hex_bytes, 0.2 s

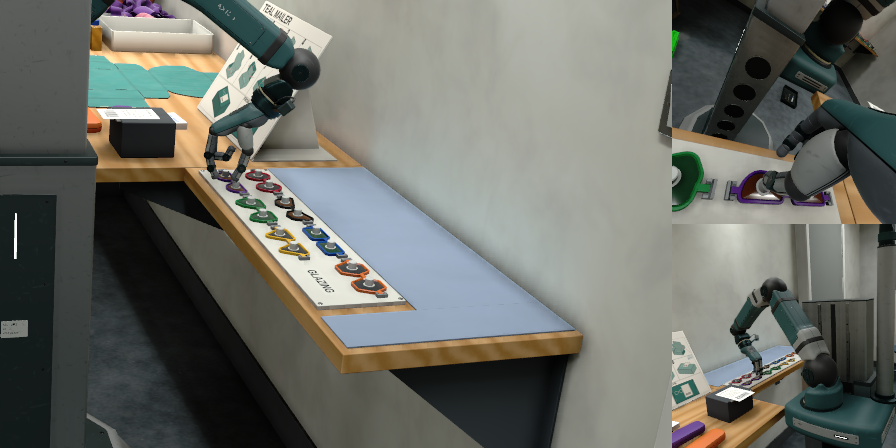R -138 618 1995, -1 99 -11, -100 0 7, 10, tips 15 30 124, 15 67 125, 7 43 74. Base. Camera 653, 4 33 94, 99 -11 0

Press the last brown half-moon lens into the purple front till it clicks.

80C7F97B9800800800A2F80077D7F6800833800800800800800800800
